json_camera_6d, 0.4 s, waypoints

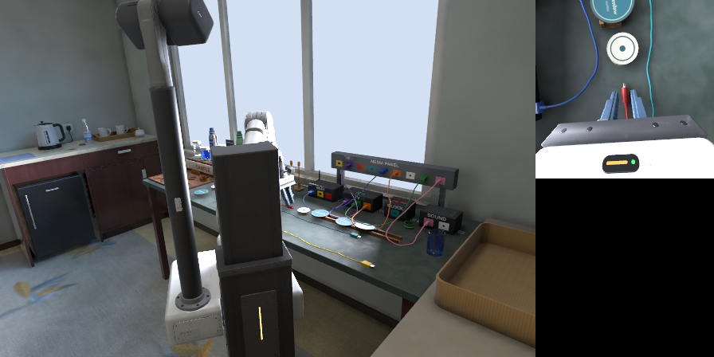R 104 113 1567, 32 95 2, -72 25 -65, 22. Base. Camera 615, -6 -95 -30
{"arm": {"position": [0.104, 0.113, 1.567], "rotation": [0.622, -0.194, -0.759, -0.717, 0.250, -0.651], "gripper": 0.022}, "base": [0.000, 0.000, 0.000]}

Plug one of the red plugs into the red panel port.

{"arm": {"position": [0.106, 0.127, 1.571], "rotation": [0.625, -0.193, -0.756, -0.714, 0.252, -0.654], "gripper": 0.022}, "base": [0.000, 0.000, 0.000]}
